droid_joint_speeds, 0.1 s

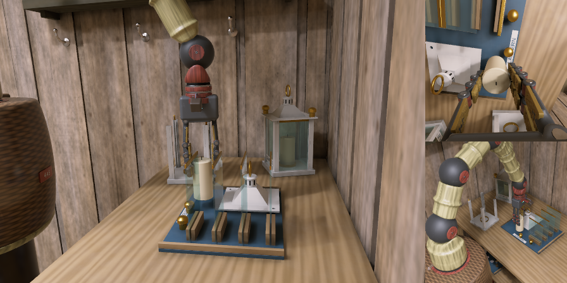R joints -1 31 32 89 -1 27 -89, 598 9 118, 0 -1 -100, -100 0 0, 48. Torso joints 411. Base. Camera 636 -793 365, -1 97 -22, 100 0 -4

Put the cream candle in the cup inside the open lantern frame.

[-0.21, -0.35, -0.08, 0.20, 0.03, 0.19, 0.22, 0.68, 0.000, 0.000, 0.000, 0.00]
